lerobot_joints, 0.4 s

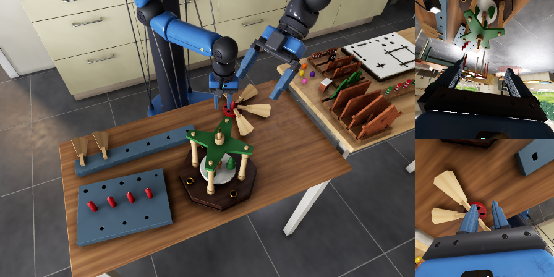R joints -1 -4 99 0 -95 -129, 412 -210 812, 0 0 -100, -76 -65 0, 33. L joints -35 57 39 38 -74 -63, 592 -310 1076, -6 -69 -72, 100 -9 0, 94. Torso joints 743. Base. Camera 836 -761 1512, -41 45 -79, 75 66 -1
{"right_j1.pos": -0.9, "right_j2.pos": -4.0, "right_j3.pos": 99.3, "right_j4.pos": 0.1, "right_j5.pos": -95.3, "right_j6.pos": -129.5, "right_grip.pos": 35, "left_j1.pos": -35.3, "left_j2.pos": 56.9, "left_j3.pos": 39.3, "left_j4.pos": 38.4, "left_j5.pos": -74.5, "left_j6.pos": -62.9, "left_grip.pos": 100, "t1.pos": 742.8, "forward.pos": 0.0, "left.pos": 0.0, "turn_left.pos": 0.0}

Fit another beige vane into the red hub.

{"right_j1.pos": 13.2, "right_j2.pos": -7.9, "right_j3.pos": 106.4, "right_j4.pos": -0.1, "right_j5.pos": -98.6, "right_j6.pos": -112.6, "right_grip.pos": 35, "left_j1.pos": -35.3, "left_j2.pos": 57.0, "left_j3.pos": 39.1, "left_j4.pos": 38.4, "left_j5.pos": -74.4, "left_j6.pos": -63.0, "left_grip.pos": 100, "t1.pos": 742.9, "forward.pos": 0.3, "left.pos": 0.0, "turn_left.pos": 0.0}
